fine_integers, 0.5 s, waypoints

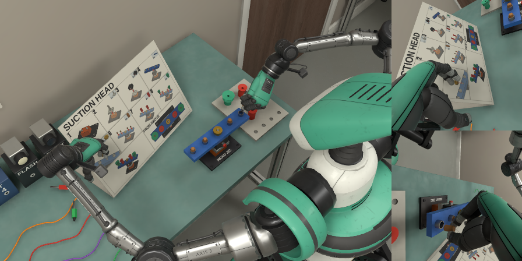R 410 -62 1000, 50 34 -80, -66 75 -10, 3, tips 14 30 125, 17 51 125, 7 45 63, -10 42 56, -22 41 51. L 521 419 1051, 1 0 -100, -51 86 0, 65, tips 15 -7 125, 24 -87 126, 7 -87 125, -10 -41 66, -21 -39 59. Base. Camera -102 610 2099, 41 -37 -83, -68 -74 -1
41039,-6182,100001,-9210,23260,1812,272,1448,3007,12464,1669,5088,12532,665,4471,6303,-964,4205,5602,-2183,4127,5131,52122,41929,105088,-8319,30241,-35,6499,1498,-681,12456,2403,-8689,12583,655,-8671,12544,-976,-4059,6602,-2142,-3867,5948,0,0,0

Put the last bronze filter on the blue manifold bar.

41484,-5806,99478,-9170,23210,1827,19,1611,4470,12082,1797,4304,12240,666,4473,6294,-975,4188,5646,-2119,4045,5204,52049,41867,105144,-8316,30236,-40,6515,1500,-708,12456,2401,-8707,12583,651,-8635,12545,-979,-4063,6607,-2120,-3862,5948,-4,1,1
